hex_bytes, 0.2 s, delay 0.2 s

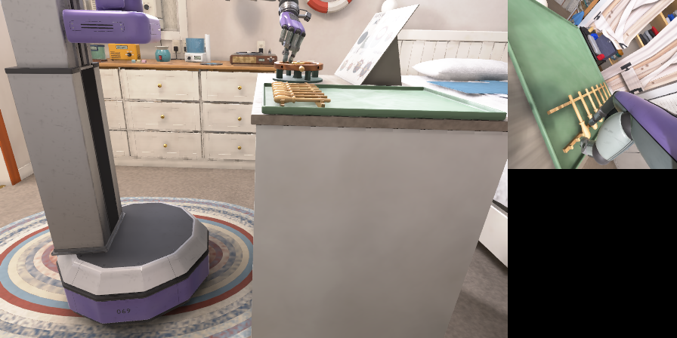R 110 59 1048, -25 96 -8, 33 1 -94, 8, tips 15 28 122, 15 67 123, 7 35 83, -8 31 78, -18 32 69. Base. Camera 1020, 1 39 92, 100 -2 0

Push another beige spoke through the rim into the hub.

8108838E48498198EEE5F800800800800800800800800800800800800800800800800800800
